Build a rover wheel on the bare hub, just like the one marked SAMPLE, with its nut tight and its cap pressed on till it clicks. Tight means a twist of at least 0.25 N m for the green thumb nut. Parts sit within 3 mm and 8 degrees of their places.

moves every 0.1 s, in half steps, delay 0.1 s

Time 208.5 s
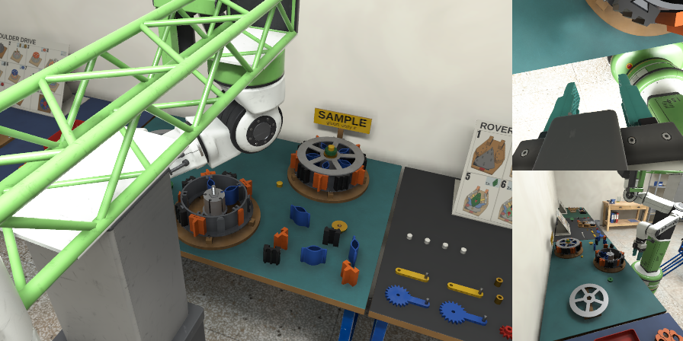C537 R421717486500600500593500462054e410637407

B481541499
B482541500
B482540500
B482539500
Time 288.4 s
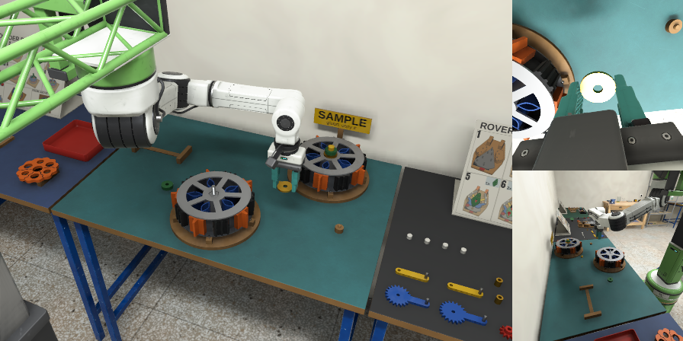C537 R516708506501600500595499468045e434645532

R375500518e367490484
R375500518e366486474
R377502519502498501500e368484463
R386504516e382480458
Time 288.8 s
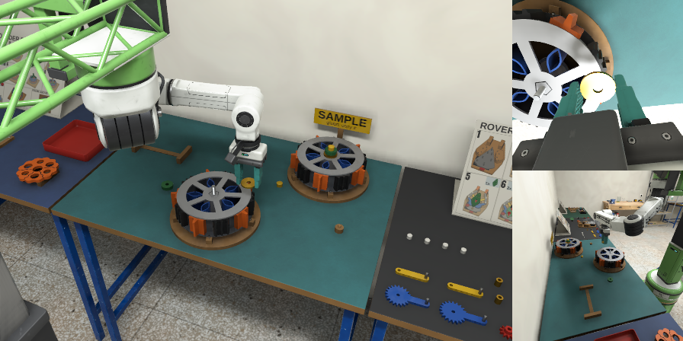C537 R493708510501600500595499469045e413643529

R403508513e397482456
R431514510e428490464
R458518506
R481514504
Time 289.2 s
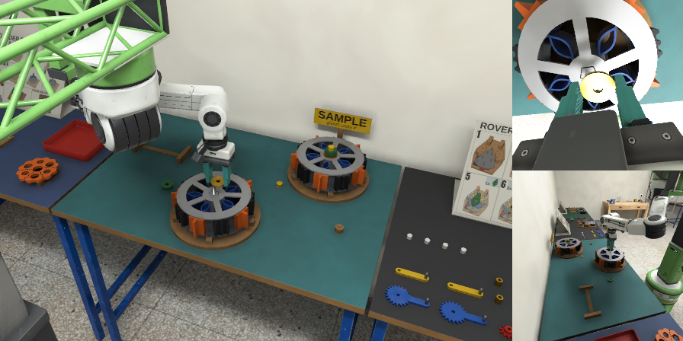C537 R472710513501600501595500470045e390640519

hold
hold
R501498498
hold
R500504500
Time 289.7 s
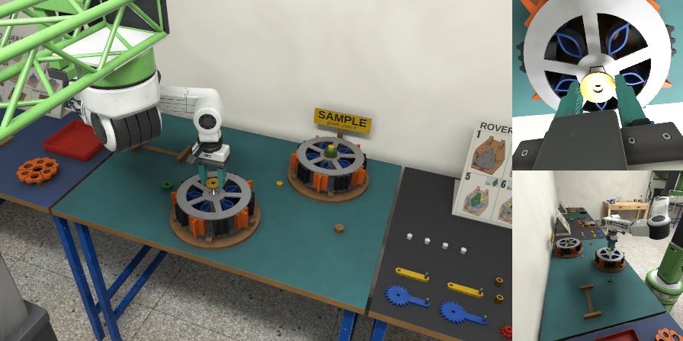C537 R470712513500600501595500470045e389640519

R500510500
R500512500
R500510500
R500506500
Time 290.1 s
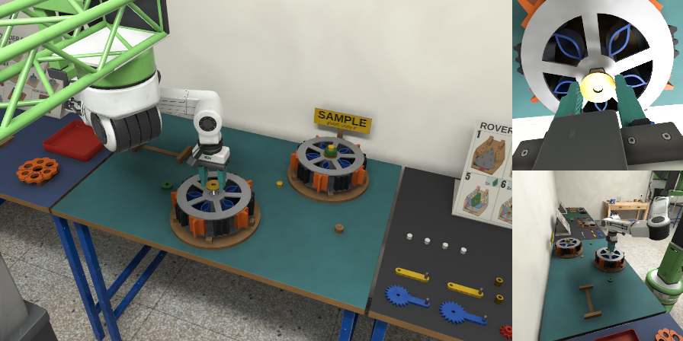C537 R470714513500600501595500470045e389642519

hold
hold
R500510500
R500520500
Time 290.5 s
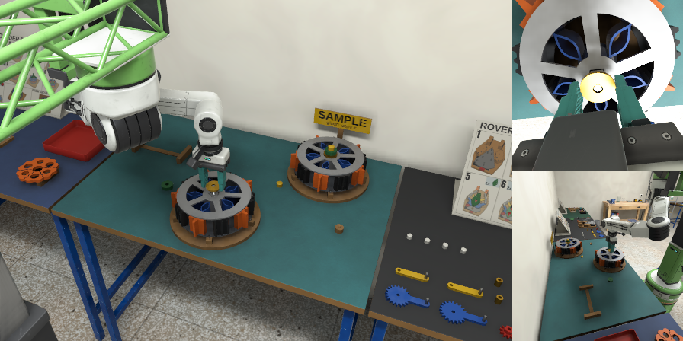C537 R470715513500600501595500470045e389642518

R500524500
R498522499
R499518497
R501512498
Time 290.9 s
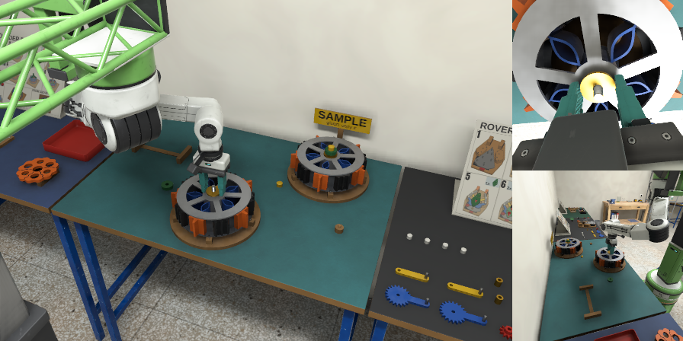C537 R470720513500600501595500470045e389645517

hold
hold
hold
R500500500498500499510
R500500500498500499508
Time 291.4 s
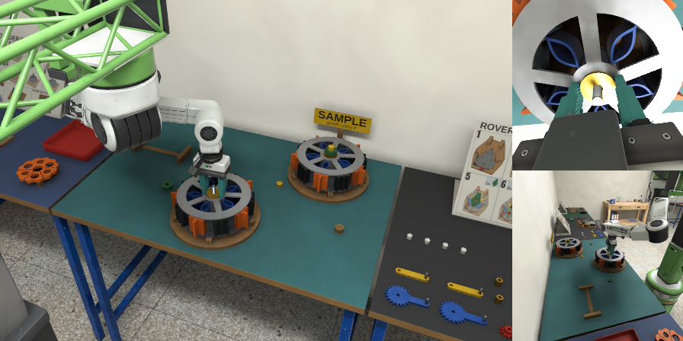C537 R471721513500600501595500470045e389646517

hold
hold
hold
hold
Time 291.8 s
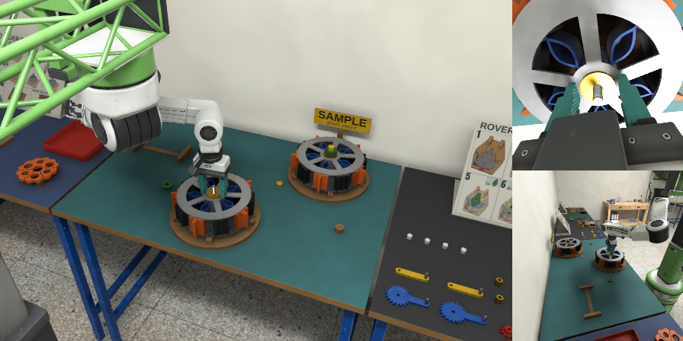C537 R471721513501600500595499470053e389646517

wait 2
R500482500
R499464502
R493452507502496501500e493468507
R481450514500492500500
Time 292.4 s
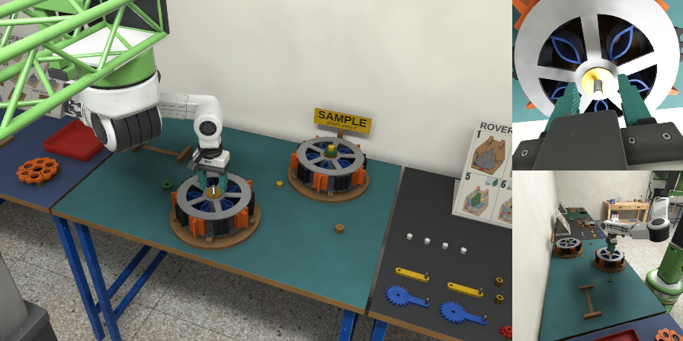C537 R470715514500600500596500471053e388642518

R459466533500482500500
R436486549500472500500
R417500567500464500500
R405510579500460500500e437486444
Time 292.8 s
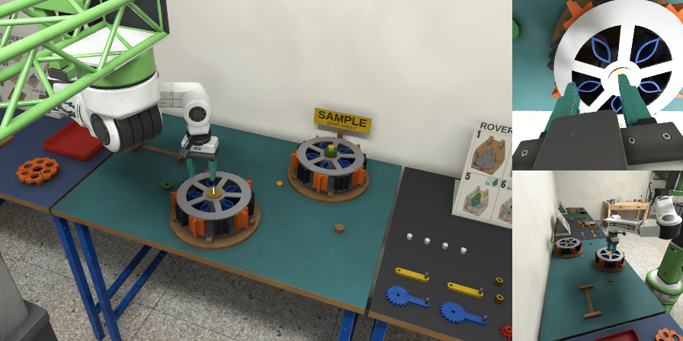C537 R458710524501600500599499489053e377638510

R397530583499456502500e447498446
R397550583499456502500e461516450
R406566577500458500500e474528459
R417570567500464500500e487532470
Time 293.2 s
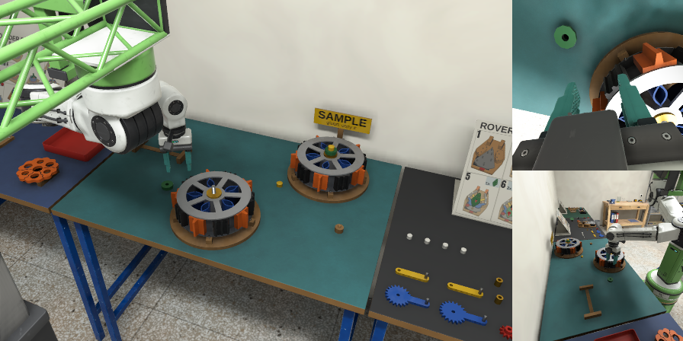C537 R437720541500600499598500520053e368640500

R439556548502474501500e494528479
R463536531502484501500e499518490
R484516513502492501500
hold
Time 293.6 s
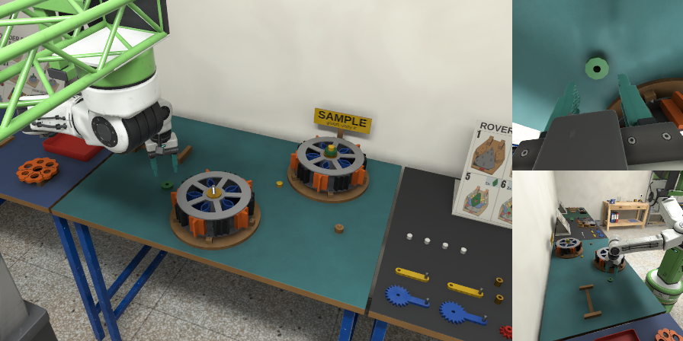C537 R427728549500600500594500534053e368644498

hold
hold
hold
hold
R502512501
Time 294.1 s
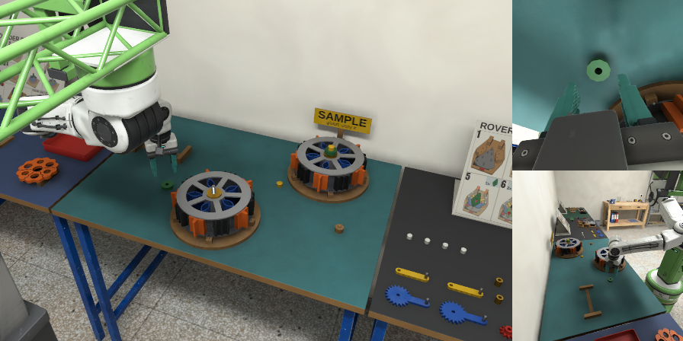C537 R427728549500600500594500534053e368644498

R503528499
R501550498
R500560500
R500554500
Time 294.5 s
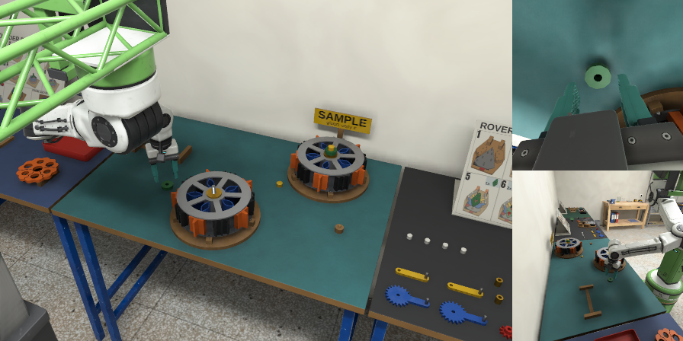C537 R428738549500600500594500534053e370650497

R500538500500500500474e509516501
R500518500
R500506500
hold
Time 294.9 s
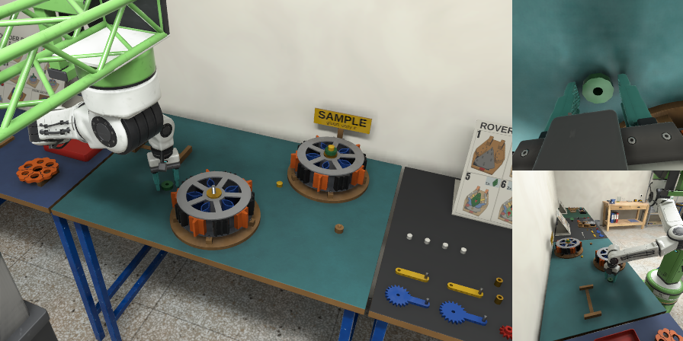C537 R428743549500600500594500534053e371652498

hold
hold
hold
hold
